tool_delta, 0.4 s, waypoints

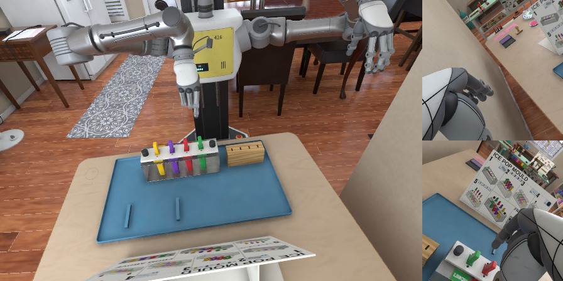R -78 428 624, 1 100 0, 10 -1 -99, 38, tips 12 13 134, 16 88 135, 6 47 80, -11 43 71. L 420 317 664, 0 100 0, -12 0 99, 104, tips 9 10 133, 25 -112 135, 7 -113 135, -11 -113 131. Base. Camera 1403, -4 68 73, 100 6 0

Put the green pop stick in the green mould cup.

done
